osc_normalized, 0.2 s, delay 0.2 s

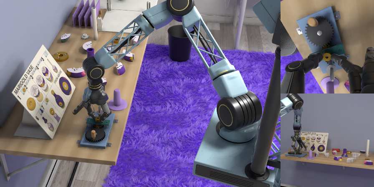R 701 0 80, 0 -1 -100, 99 -16 0, 20, tips 0 -24 175, 30 113 167, 0 20 178, -30 114 165. Base. Camera -52 1368 1388, 29 -74 -60, -93 -36 0

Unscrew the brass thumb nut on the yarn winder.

[-0.001, -0.001, -0.005, 0.012, 0.006, 0.542, 0.93, 0.000, 0.000, 0.000, 0.000, -0.002, 0.007, 0.000, 0.000, 0.000, 0.000, -0.025, 0.016, 0.000, 0.000, 0.000]
